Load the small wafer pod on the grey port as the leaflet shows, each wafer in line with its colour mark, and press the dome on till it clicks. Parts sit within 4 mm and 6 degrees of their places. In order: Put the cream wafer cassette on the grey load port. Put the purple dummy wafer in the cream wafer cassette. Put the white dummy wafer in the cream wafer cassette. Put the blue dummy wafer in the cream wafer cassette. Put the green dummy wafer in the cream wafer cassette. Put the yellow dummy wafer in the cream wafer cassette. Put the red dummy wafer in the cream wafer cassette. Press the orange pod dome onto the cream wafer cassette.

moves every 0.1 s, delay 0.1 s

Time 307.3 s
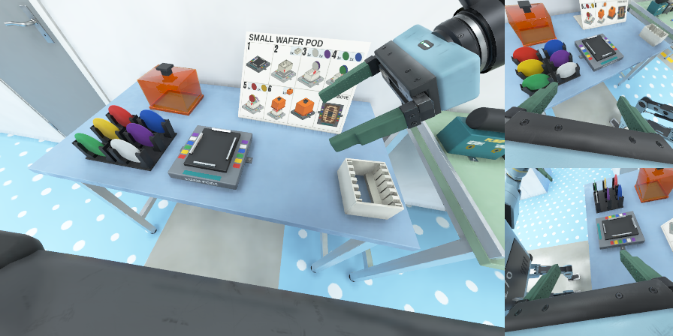C553 R529542306426567507513503599110e626536260 L389556301558566548561505421110e358566212 E508552

hold
B501501500
B503505500
B507511500
B510517500
B513522500
B515526500
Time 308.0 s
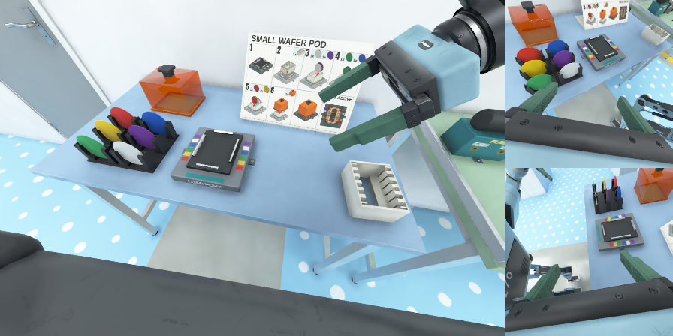C553 R529542306426567507513503599110e626536261 L389556301557566548561505421110e357566212 E508552

B518529500
B520532501
B521534501
B522536500
B522537500
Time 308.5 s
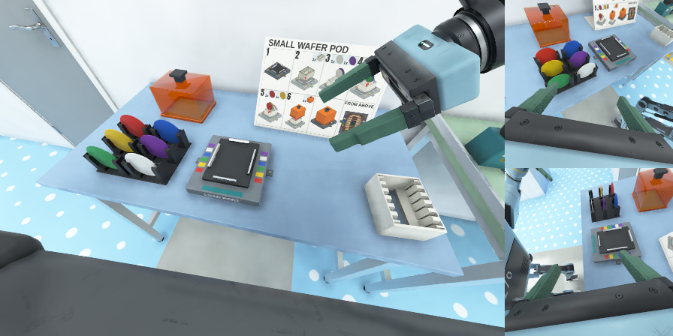C553 R529542306426567507513503599110e626536260 L389556301558566548561505421110e358566212 E508552

B521536500
B521535500
B520533500
B518530501
B516526501
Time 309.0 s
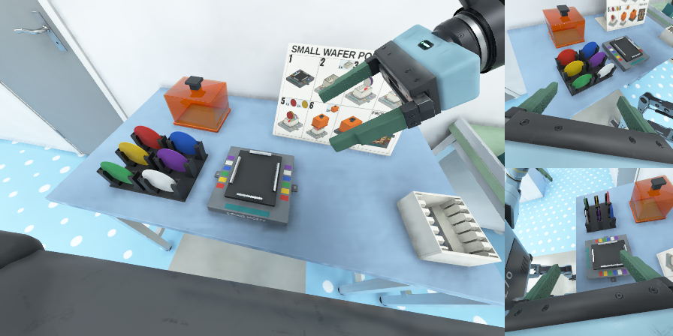C553 R529542306426567507513503599110e627536260 L389556301558566548561505421110e358566212 E508552

B514522500
B511518500
B508513500
B504507500
hold
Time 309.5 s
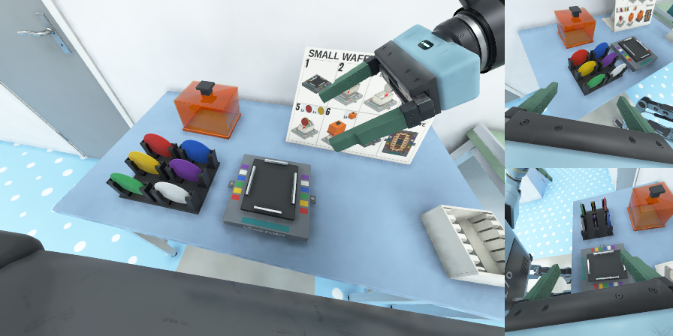C553 R529542306426567507513503599110e627536260 L389556301558566548561505421110e358566212 E508552

hold
hold
hold
hold
hold
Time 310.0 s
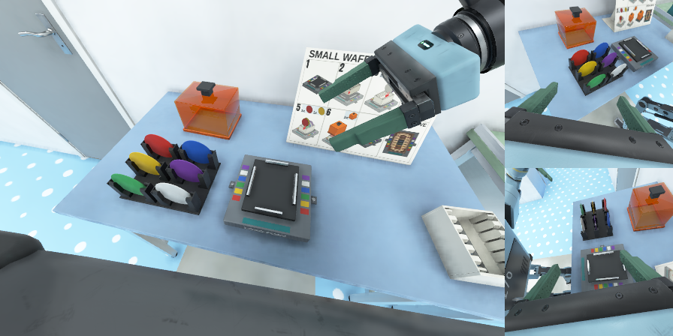C553 R529542306426567507513503599110e626536260 L389556301558566548561505421110e358566212 E508552

hold
E495503
E476512
E452524
E437531
E444528
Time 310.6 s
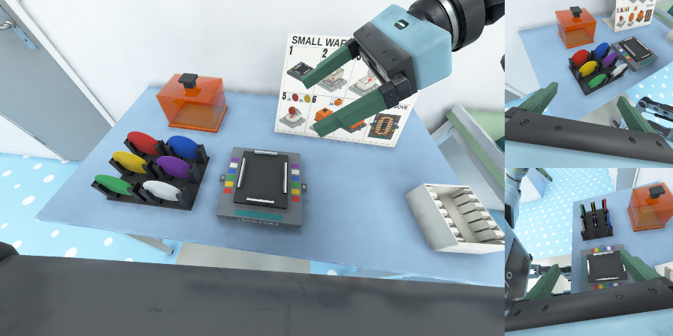C556 R520541310426567499501503600110e622535276 L381555288552566555570505428110e361565196 E501556

hold
hold
hold
hold
hold
hold
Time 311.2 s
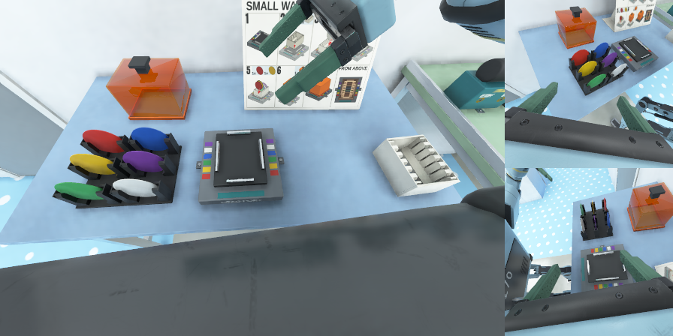C561 R508540313427567487485503599110e614534296 L374554270542566562580505440110e369563176 E492560

hold
R507503503500500500460
R516507506500500500460
R527511511500500500460
R535514514500500500460
R541517517500500500460
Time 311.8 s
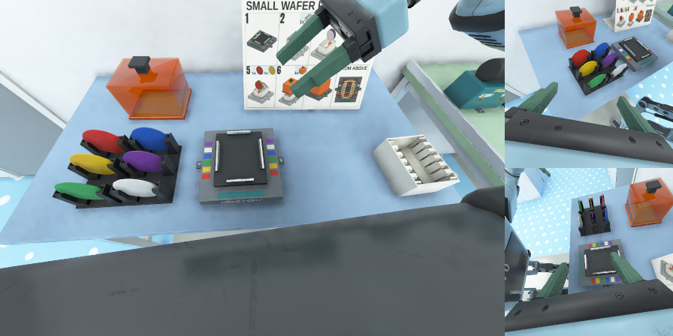C561 R516543316427567487485503599071e618536292 L374554270542566562580505440110e369563176 E492560

R546519519
R548520519
R548520519e520505477
R547520519
R547520518
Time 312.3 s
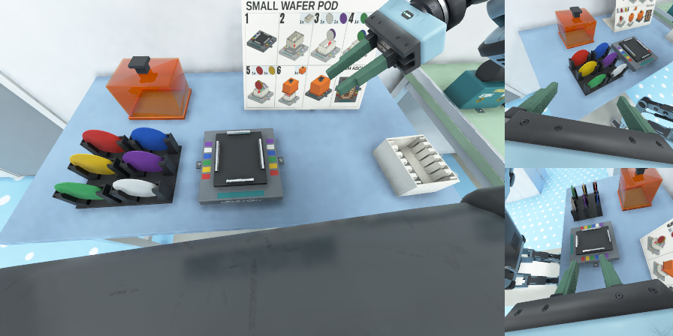C561 R542554326427567487485503599039e630542281 L374554270542566562580505440110e369564176 E492560

R548520517
R549519515500500499500
R549520513501500498500
R550520511501501497500
R551519508501501496500
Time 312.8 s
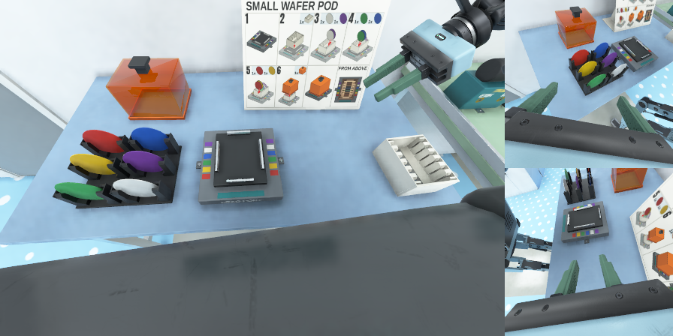C561 R568565334428568488485503599039e636544272 L374554270542566562580505440110e369563176 E492560

R552519504501500495500
R552519500502500494500
R552519496502501494500
R550520493502501493500
R547522492502501493500
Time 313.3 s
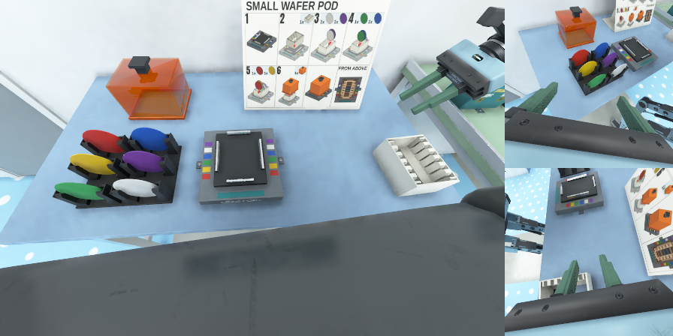C561 R597575334435575490487501599039e640544264 L374554270542566562580505440110e369563176 E492560

R536527493502501494500
R524531493501500495500
R511527496
R502519498500500498500
R498510500
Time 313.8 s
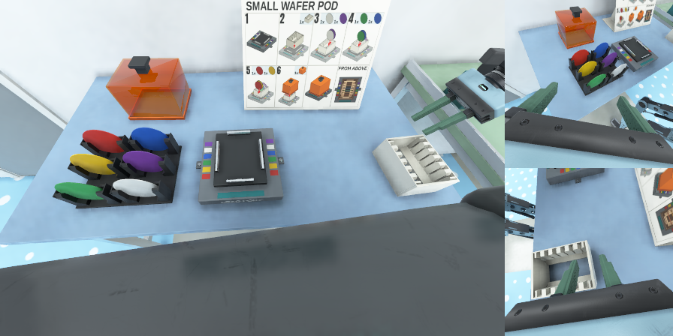C561 R611589331441580492487500599039e643544258 L374554270542566562580505440110e369563176 E492560

hold
hold
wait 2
R498507499
R496515498
R495521497500501500500
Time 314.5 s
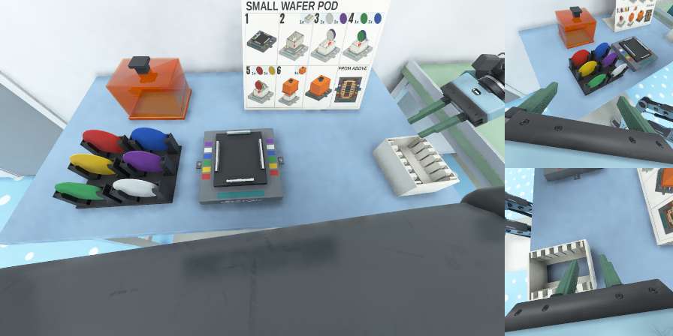C561 R610592331442581492487500599039e643545258 L374554270542566562580505440110e369563176 E492560

R495523497e501500499
R496523498
R497520500
R497518500
R497515500
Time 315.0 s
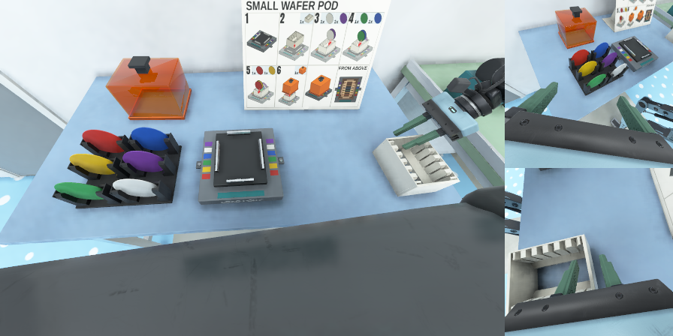C561 R608603329442581493488500599039e643546257 L374554270542566562580505440110e369563176 E492560

R499509500
hold
R500500500
R500499500501500500462
hold
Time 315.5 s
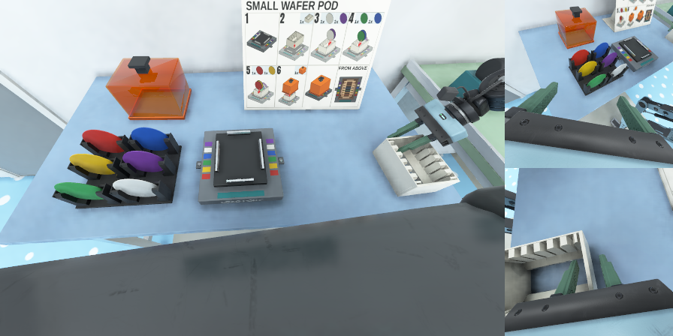C561 R607607329442581493488500599039e643547258 L374554270542566562580505440110e369563176 E492560

R500500500500500500500
hold
hold
hold
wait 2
Le500504503
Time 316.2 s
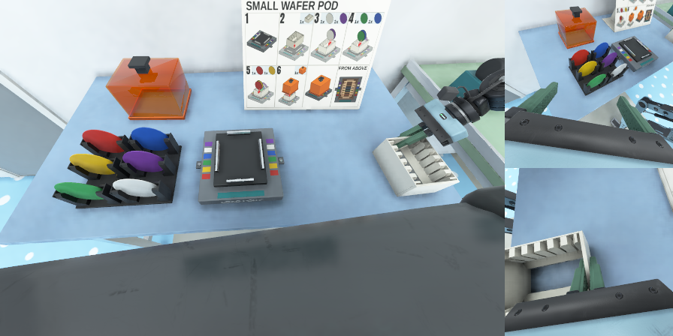C561 R607607329442581493488500599006e643547258 L374554270542566562580505440110e369563176 E492560

Le500511508
Le500516512
Le500517514
Le500515515
Le500515516
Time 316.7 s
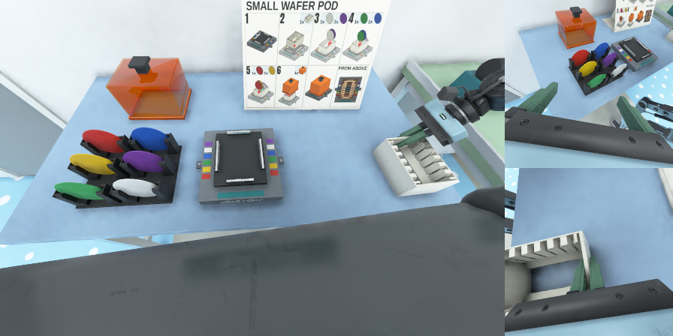C561 R607607329442581493488500599006e643547258 L374554270542566562580505440110e369569181 E492560

Le500515517
Le501515518
L501500501e501514519
Le501513520
Le502513520
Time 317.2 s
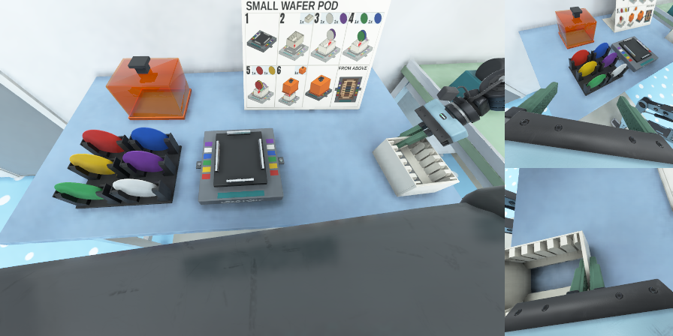C561 R607607329442581493488500599006e643547258 L374554270542566562580505440110e369577190 E492560

Le502512521
Le503512523
Le503511524
Le503509522
hold
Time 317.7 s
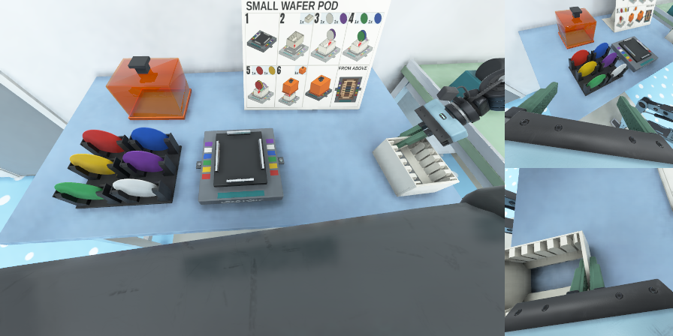C561 R607607329442581493488500599006e643547258 L374554270542566562580505441110e371584202 E492560

hold
L500499500
hold
hold
R499492500 L503503507500500500460e500499496
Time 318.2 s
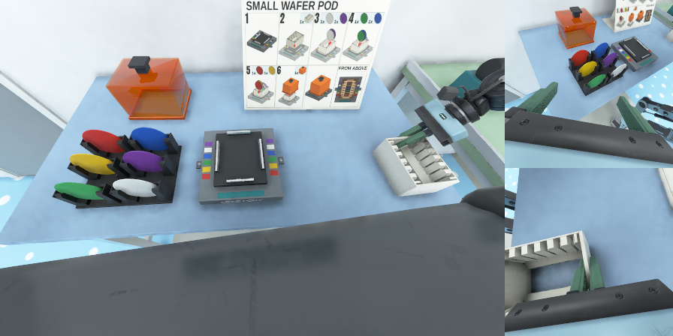C561 R607607329442581493488500599006e643547258 L374554270542566562580505440110e371585205 E492560

R496483500 L507506514500501500460e498495490
R492470500 L513510522500502500460e497492489
R485463500 L518513529500504500460
R475463502 L525514535499507501460
R463470502499501500500 L530515537499510502461
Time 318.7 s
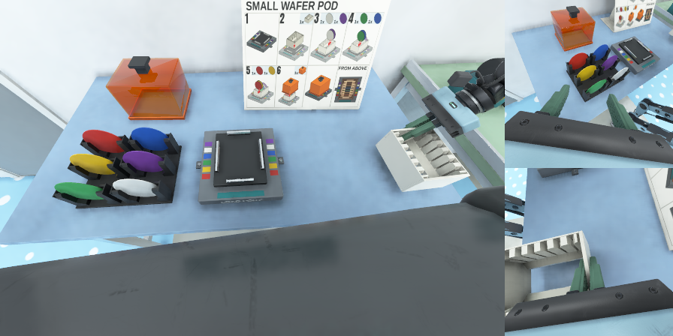C561 R603596330442581494488499599006e643545257 L379558279544566560578505438063e370583202 E492560

R454480503 L534514536498513502500
R448489503 L535513532498516502500
R446494503 L535511527498517502500
R445496503499501501500e489504522 L533509522499518502500
R447497503e487503524 L530507518499517502500
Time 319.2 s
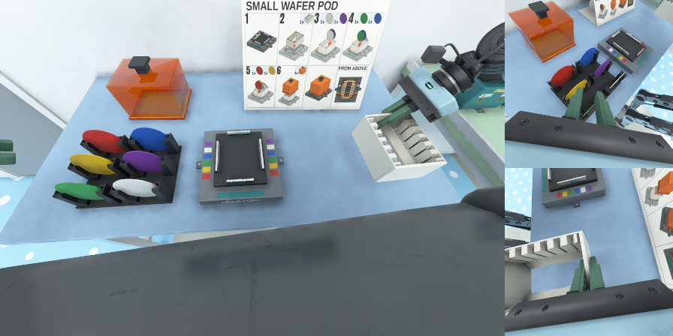C561 R578587331442581494489499599006e640546264 L398565297555571544559504420024e363572210 E492560

R449497502500501500500 L527506515498516502500
R448497502 L527506514498517502500
R447497503499501500500 L528507514498517502500
R446497503 L530510515498517502500
R445497503 L531513514498518502500
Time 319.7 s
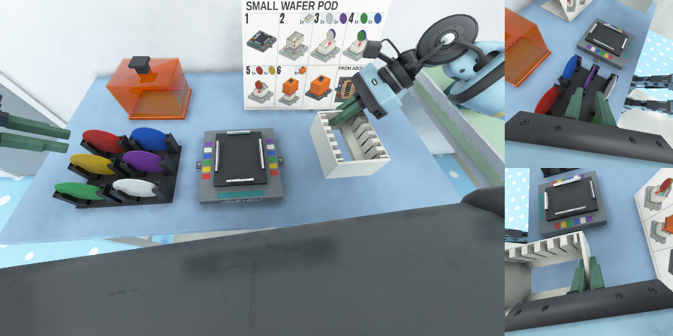C561 R549586333442581496492499600006e631549278 L413569305563574523531503405024e363566227 E492560

R445496503500501500500e470501531 L530517512498516502500
R446496503e468499530 L527521510498512502500
R446496503e465500529 L519521506499507502500
R445497503499501501500e461501528 L511517503500503501500
R446498503 L505509501
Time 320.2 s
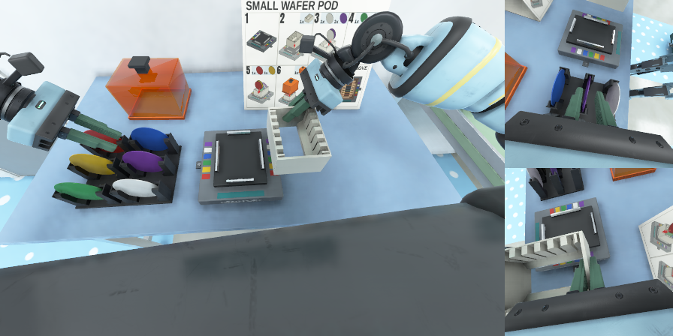C561 R519584335442581497493499600006e614550294 L427579311563577503506499400024e371573245 E492560

R449500503500501500500
R455506502
R461512502
R472514502499501500500 L500500500
R483513501
